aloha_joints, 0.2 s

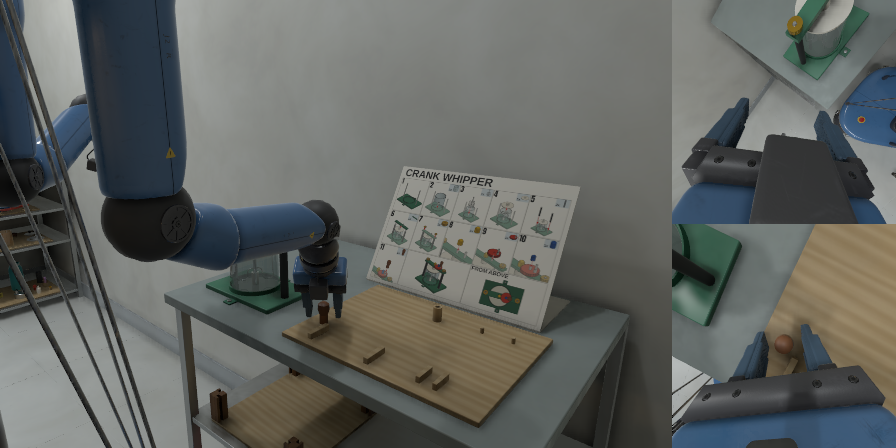R joints -6 -8 91 14 -61 147, 456 -128 39, 35 25 -90, 58 -82 0, 46. L joints 42 -12 125 34 -99 -99, 394 328 226, 50 -30 -81, -83 -44 -35, 94. Torso joints 837. Base. Camera -197 -710 453, 74 62 -27, 65 -76 0
[0.725, -0.205, 2.174, 0.596, -1.726, -1.734, 1.00, -0.110, -0.136, 1.584, 0.239, -1.063, 2.561, 0.49, 0.837, 0.000, 0.000, 0.000]

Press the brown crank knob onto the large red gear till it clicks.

[0.724, -0.204, 2.173, 0.596, -1.725, -1.734, 1.00, -0.110, -0.134, 1.584, 0.239, -1.065, 2.561, 0.07, 0.837, 0.000, 0.000, 0.000]
